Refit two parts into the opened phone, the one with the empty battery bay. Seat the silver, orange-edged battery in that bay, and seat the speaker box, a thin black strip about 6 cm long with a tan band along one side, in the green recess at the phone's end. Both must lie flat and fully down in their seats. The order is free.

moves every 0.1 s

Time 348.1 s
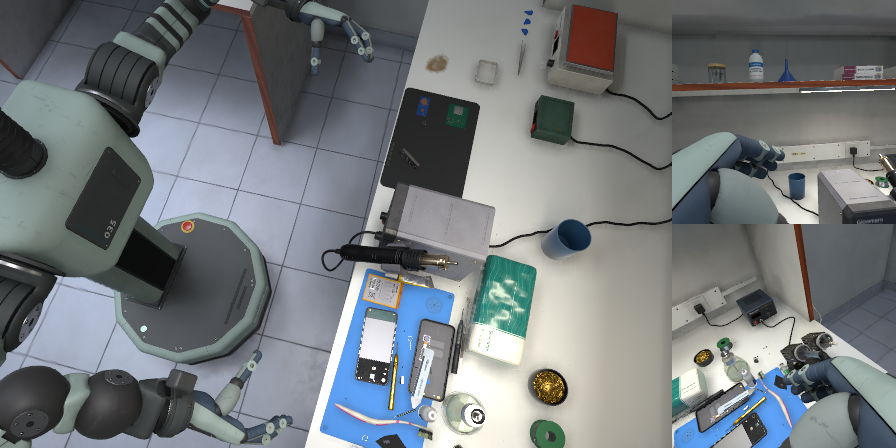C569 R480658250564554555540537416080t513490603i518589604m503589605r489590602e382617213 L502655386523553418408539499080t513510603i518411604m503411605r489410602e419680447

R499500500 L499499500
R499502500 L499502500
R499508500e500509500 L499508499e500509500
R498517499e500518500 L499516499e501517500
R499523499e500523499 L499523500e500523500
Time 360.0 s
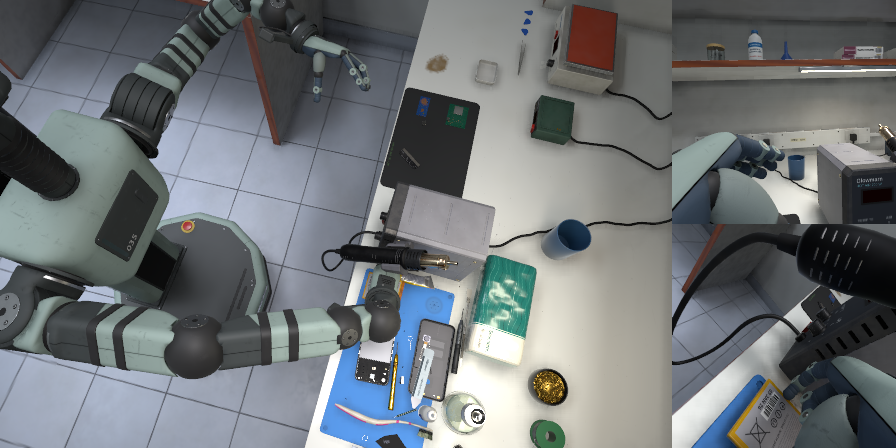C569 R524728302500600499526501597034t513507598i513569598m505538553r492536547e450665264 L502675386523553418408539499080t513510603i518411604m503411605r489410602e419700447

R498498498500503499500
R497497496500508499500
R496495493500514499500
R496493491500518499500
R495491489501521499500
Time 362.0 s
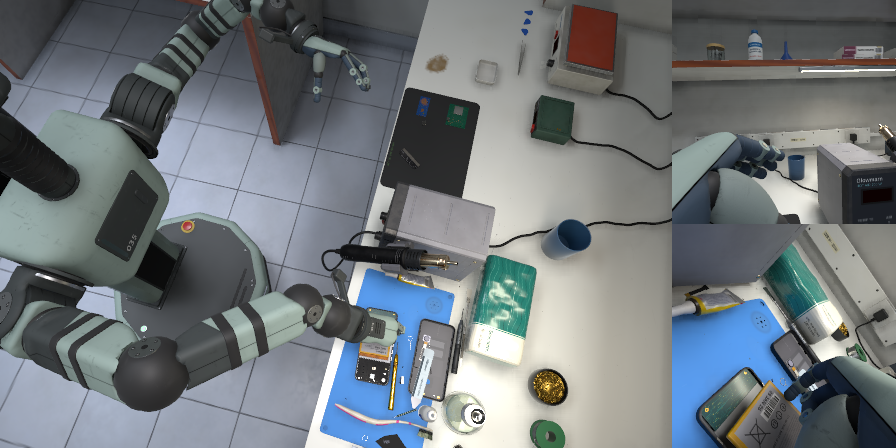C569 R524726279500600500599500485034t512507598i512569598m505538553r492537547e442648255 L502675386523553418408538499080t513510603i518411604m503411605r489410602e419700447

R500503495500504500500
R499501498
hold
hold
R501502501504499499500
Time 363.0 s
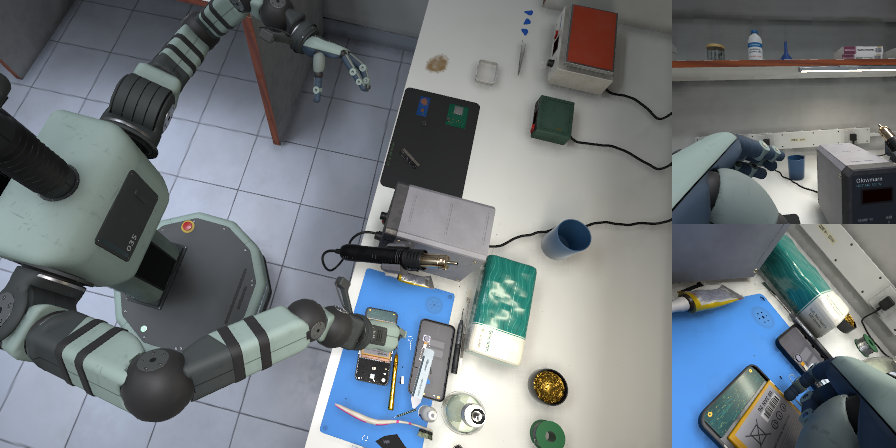C569 R526731279501600509599500484034t512507598i512569598m505538553r492537547e443652251 L502675386523553418408539499080t513510603i518411604m503411605r489410602e419700447

R498503499
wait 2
R499501499
hold
Rt500527492i504475492
R499500499t500524493i504477493
Rt499518496i503483496
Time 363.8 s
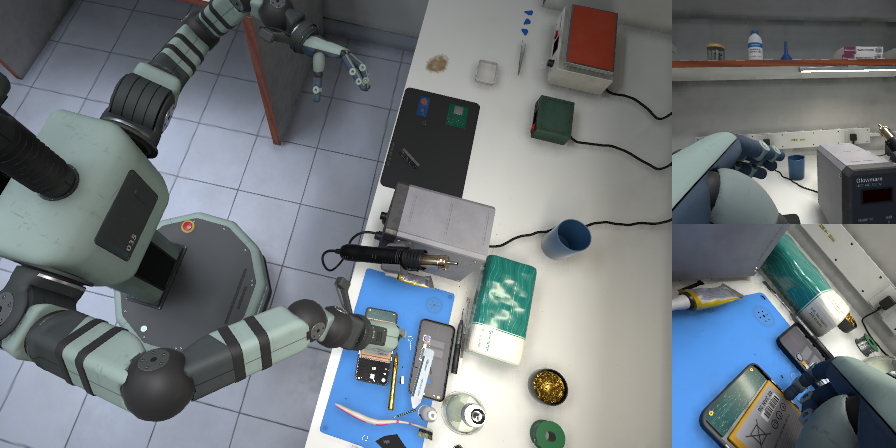C569 R526732279501600509599500484034t511507598i513569598m505538553r492537547e443653251 L502675386523553418408539499080t513510603i518411604m503411605r489410602e419700447

R499499500t500506499i500494499
R499498500t501500501i499500500
Rt501499502i499501501
R499497499i499501502
R498495499
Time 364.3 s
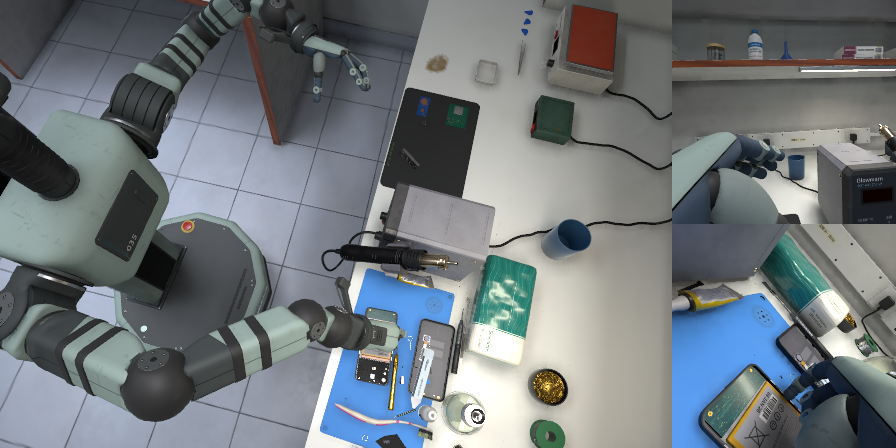C569 R526731279501600509599500484035t511506599i512570599m505538553r492537547e443652251 L502675386523553418408538499080t513510603i518411604m503411605r489410602e419700447

R498492499t500499501i500502502m500500501r500500501
R498487496t500498500i500504501m500499504r500499504
R497483493t501497500i501505500m500500505r500497505
R497482492m500500505r500498506
R497485492m500500505r500499505
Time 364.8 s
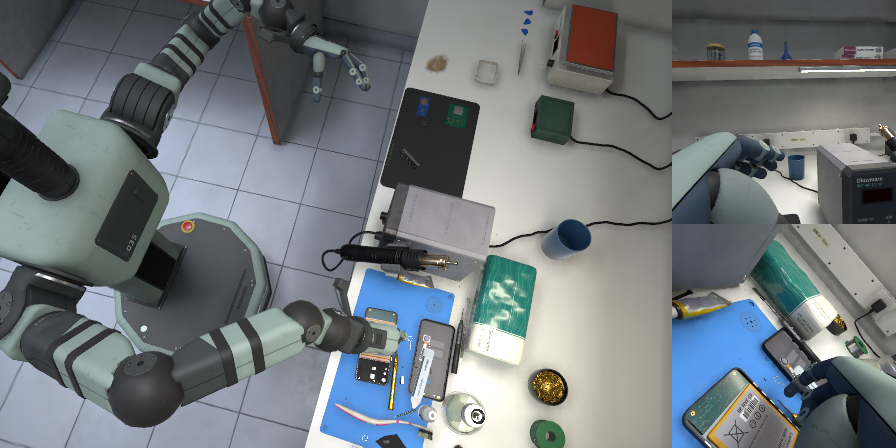C569 R525725276501600509599500484040t512504599i512575600m505537558r492534552e441648249 L502675386523553418408539499080t513510603i518411604m503411605r489410602e419700447

R498491495t500498500i500501500m500499504
R498497498i500501500r500500502
hold
Rm500500501
hold
Li499500500m500506500r500501500
Li498500500m500528495r500517501
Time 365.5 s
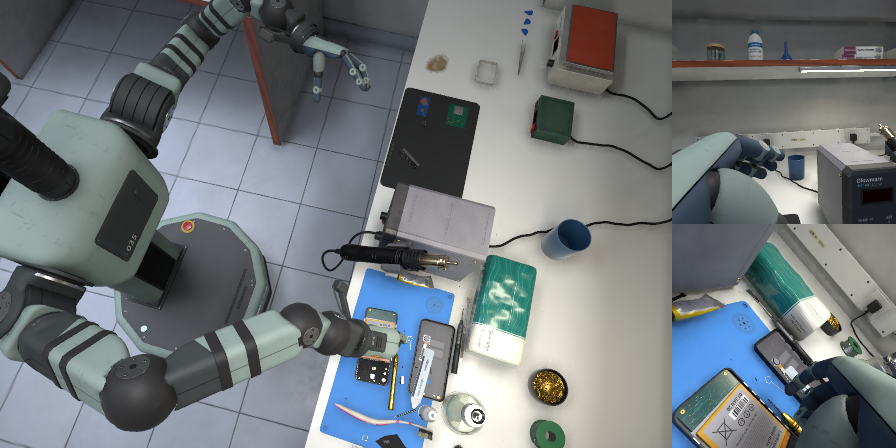C569 R525723275501600509599500484042t512502599i513576600m505537562r492534555e440647248 L502675386523553418408538499080t513510603i518411604m503411605r489410602e419700447

Li496500500m501547477r501544490
Li496500500m502544463r502554465
Lm502526466r502539456
Lm502508480
Lm500502493
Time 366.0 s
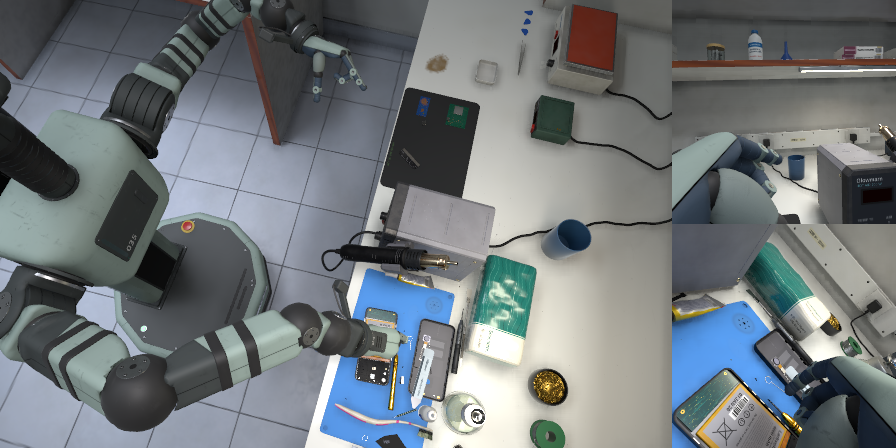C569 R525723275501600509599500484042t512502599i513576600m505537562r492534555e440647248 L502675386523553418408538499060t513510603i513412604m505463568r491467562e419700447

Lm500501495r500501495
R499499499t500498502i500502502 L500500499t500499501i500502501r500499496
R498496495500499499500t500495505i500505506 L504505500501499501500t500495501i500505501m500500497
R497493490499498497500t501493505i500507505 L510513500504496503500t500492501i500509498
R495489482496496495500t501491502i500507502 L519523500509493506500t500490497i500510493
